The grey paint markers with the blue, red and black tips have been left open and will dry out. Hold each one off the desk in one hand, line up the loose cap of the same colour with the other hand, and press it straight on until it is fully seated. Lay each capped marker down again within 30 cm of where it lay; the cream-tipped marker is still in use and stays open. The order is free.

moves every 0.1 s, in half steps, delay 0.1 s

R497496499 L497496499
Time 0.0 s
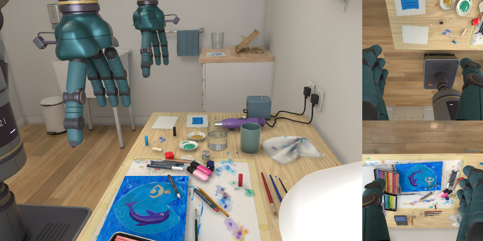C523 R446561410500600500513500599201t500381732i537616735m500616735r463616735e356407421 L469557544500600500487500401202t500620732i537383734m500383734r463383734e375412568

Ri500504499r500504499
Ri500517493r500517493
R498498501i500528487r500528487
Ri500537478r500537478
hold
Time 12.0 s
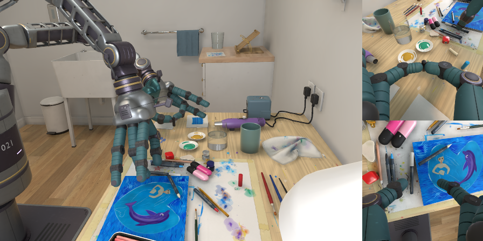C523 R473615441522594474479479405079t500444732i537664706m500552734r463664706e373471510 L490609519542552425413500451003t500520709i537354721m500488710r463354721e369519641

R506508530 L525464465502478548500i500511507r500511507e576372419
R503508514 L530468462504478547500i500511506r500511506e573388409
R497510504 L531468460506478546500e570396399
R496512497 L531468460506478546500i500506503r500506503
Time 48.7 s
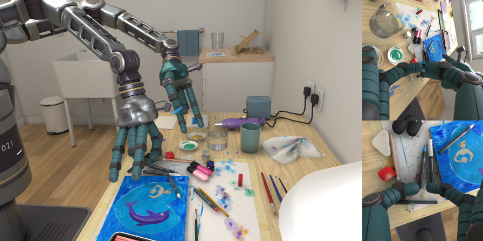C523 R470624454520594473466481408014t500477707i537660711m500520711r463664707e367491528 L499590497510552415472420447003t500519709i537367730m500488710r463375732e396499610

L552468492501472542500
L547472492501474538500
L538476492502478530500
L526484494504486521500
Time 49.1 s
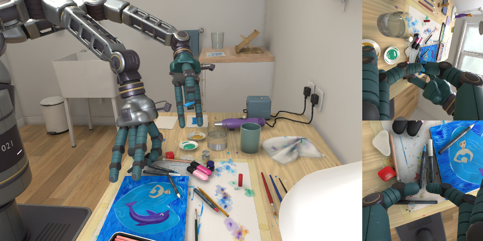C523 R470624454520594473466481408014t500477707i537660711m500520711r463664707e367491529 L509584496509555417508416446003t500519709i537367730m500488710r463376732e402495599

L512488496503492510500
L504494498501496502500
Le501514506
hold
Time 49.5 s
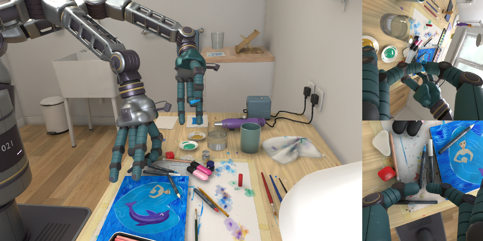C523 R470624454520594473466481408014t500477707i537660711m500520711r463664707e367491529 L512583495509556418518418446003t500519709i537367730m500488710r463376732e403495596

hold
hold
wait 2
R500494500
hold
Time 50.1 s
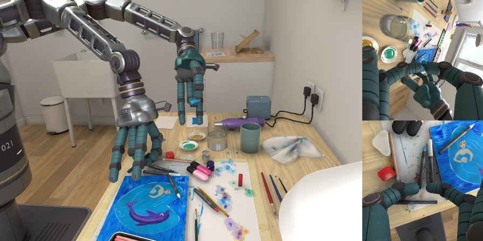C523 R470624454520594473466481408014t500477707i537660711m500520711r463664707e367491528 L512583495509556418518418446003t500519709i537367730m500488710r463376732e403495597

hold
L497496499
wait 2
R500498500
R503500501503502501500
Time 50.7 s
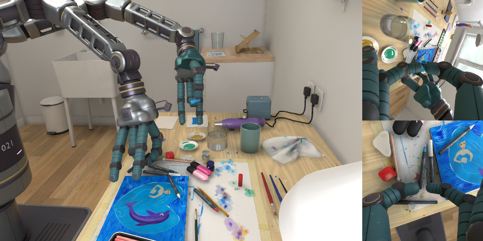C523 R471623454520594473466481408014t500477707i537660711m500520711r463664707e367491528 L512583496509556418518418446003t500519709i537367730m500488710r463376732e403495597

R502508499
R501512497
R499516498
R500514500 L497496499t500491494m500510495
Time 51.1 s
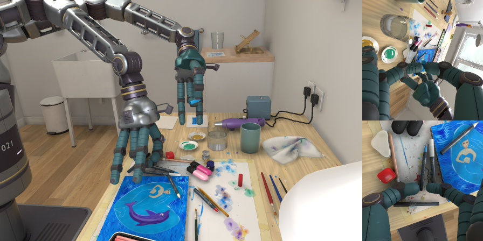C523 R471626454519595474465481408014t500477707i537660711m500520711r463664707e369492527 L512583496509556418518418446003t500519709i537367730m500488710r463376732e403495597

R497512499
R497508499
Rt500499502
R496502497
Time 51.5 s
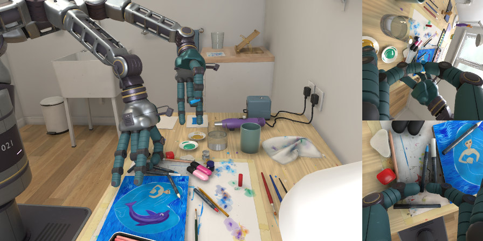C523 R472628454519595474465482408013t500479706i537660711m500520711r463664707e370493527 L512583496509556418518418446003t500519708i537367730m500487711r463376732e403495597

Rt500498503
R496500497t500500502i500505496m500497500
Rt500503502m500495500
Rm500495500
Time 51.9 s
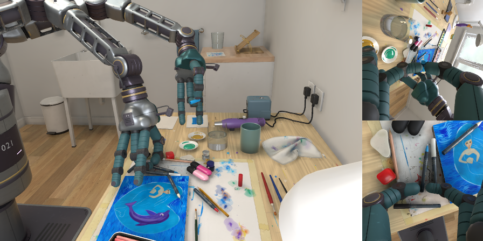C523 R472627454519595474465482408011t500479707i537663708m500518711r463664707e370492527 L512583496509556418518418446003t500519708i537367730m500487711r463376732e403495597

Rt500504501m500495500
R496500497t500503501m500495500
Rt500503501m500495500
Rt500498501m500499500
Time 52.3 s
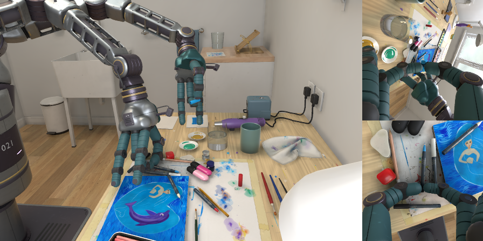C523 R472627454519595474465482408002t500483708i537664707m500514711r463664707e369493527 L512583496509556418518418446003t500519708i537367730m500487711r463376732e403495597

Rt500502498i500497502m500493495r500496504
Rt500506495i500493506m500486491r500491508
Rt500510494i500490508m500482489r500490508
Ri500490508r500490508
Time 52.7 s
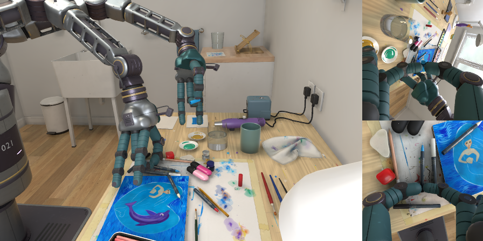C523 R472628454519595474465482408002t500483707i537658712m500513711r463657713e370493527 L512583496509556418518418446003t500519708i537367730m500487711r463376732e403495597

Rt500511495i500490508m500481489r500490508
Rt500511494i500490507r500490507
Ri500489507r500489507
Ri500489507m500481488r500489507
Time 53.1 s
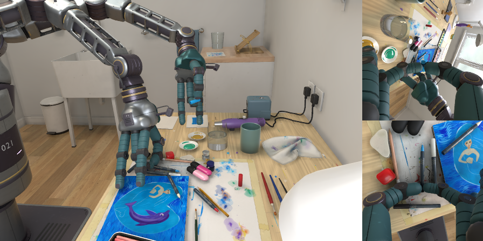C523 R472628454519595474465482408002t500483707i537646721m500513711r463644722e369493527 L512583496509556418518418446003t500519708i537367730m500487711r463376732e403495597

Ri500489507r500489506
R497496499i500489506r500489506
R497492499i500489506r500489506
R499480503501496497500i500492504r500489506
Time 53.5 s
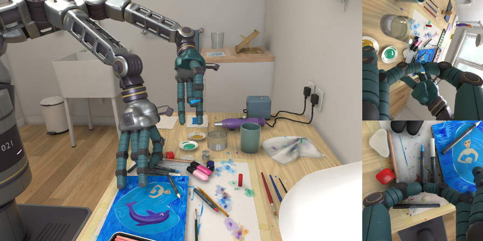C523 R471627454519594473465481408002t500483707i537632729m500513711r463638726e369493527 L512583496509556418518418446003t500519708i537367730m500487711r463376732e403495597

R498464505500492496500i500493503r500489506
R498444510499482494500
R498432514499472494500i500496501r500494502e474434493
R499426521500460491500e469416482 L496496497
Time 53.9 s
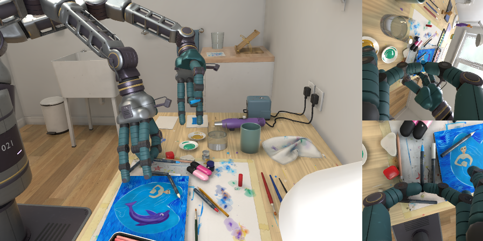C523 R472617456526593475477481405002t500483707i537625732m500513711r463627731e364482527 L512583496509556418518418446003t500519708i537367730m500487711r463376732e403495597

R502424526499454489500e468402467 L497496495
R502424526497454490500 L499496485
R503424528497454490500 L500494473
R502426526497454490500e476406436 L497494463
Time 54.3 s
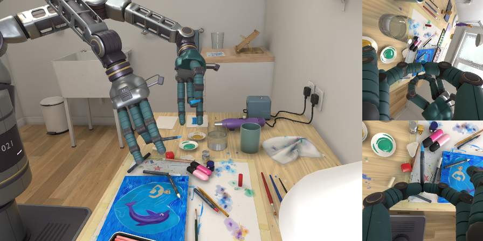C523 R473602462540590485509479403002t500483707i537624732m500513711r463624732e357459517 L513583493509556418518418446003t500519708i537367730m500487711r463376732e404496596

R503426523499454489500e478414430 L493496459502498499500
R503430523500454491500e483422421 L485496461
R502434521501458493500e489428412 L479498468
R503450514499468494500e496446421 L481498480
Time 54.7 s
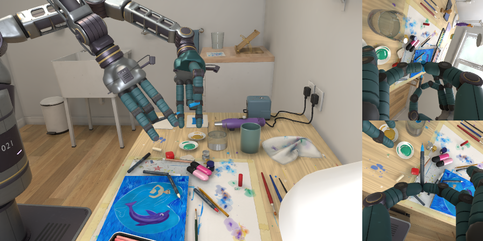C523 R474588468550587498539475411002t500483707i537624732m500513711r463624732e351440500 L511583485510557418518418445003t500519708i537367730m500487711r463376732e404493594

R501466511501480497500e501466439 L486498489
R498486505502490499500e507486465 L492498497
R500492500e509498487
Re508504498 L497494499
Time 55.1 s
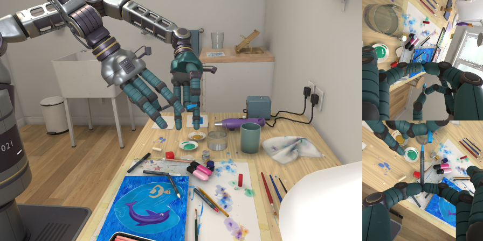C523 R475584470551586503547474416002t500483707i537624732m500513711r463624732e350434491 L509583484510556418518418446003t500519708i537367730m500487711r463376732e404492595

Rt500510495m500482489r500499501e508508503
Rt500507496i500498501m500487492r500498501e506508504
Rt500504498m500491495r500497502e508506503 Lt500492496m500512494
Rr500499501e508506503
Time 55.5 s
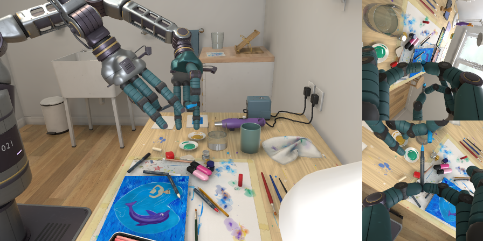C523 R475584470551586503547475415002t500483707i537623732m500513711r463623733e350434491 L509583484510556418518418446003t500519708i537367730m500487711r463376732e403492594

R496496497499498498500i500500501e508506503 L498494496
R496498497i500501500r500501499e506506504
Rt500505497m500490494e508506503
hold
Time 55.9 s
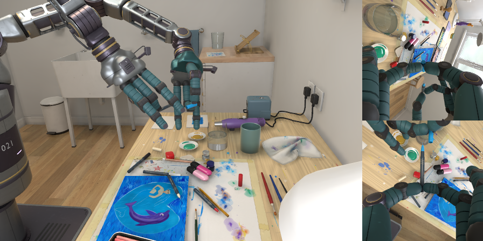C523 R475584470552586503547474416002t500483708i537623733m500513711r463623732e350434491 L509583484510556418518418446003t500519709i537367730m500487711r463376732e404492594

R499496498m500491494
L496496500
R499496498500502504500 L492492502
R500494496497506508500 L488488506
R501494497495508512500t500506497m500489494r500501500 L485484510
